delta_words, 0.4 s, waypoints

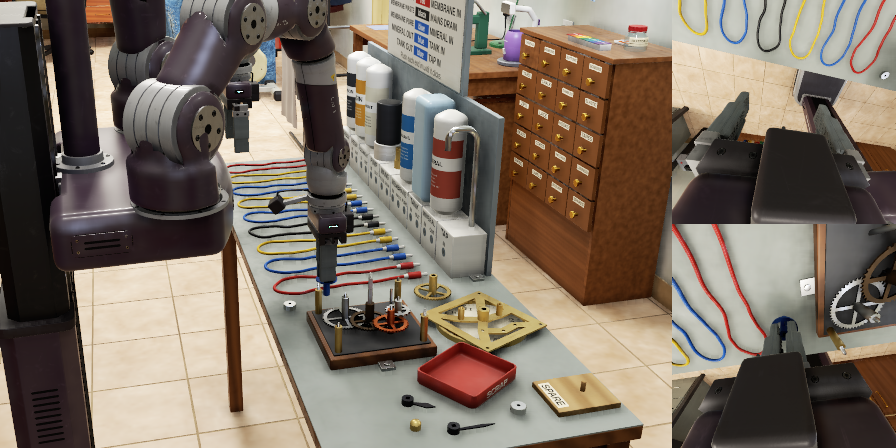R -13 648 1353, 0 100 -1, 25 -1 -97, 11. L -197 476 1611, 0 100 -1, 29 -1 -96, 94. Base. Camera 711, 0 38 93, 100 -1 0

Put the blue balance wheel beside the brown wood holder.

R left 1 down 20 tipaway 0 close 11 L right 0 B500500500
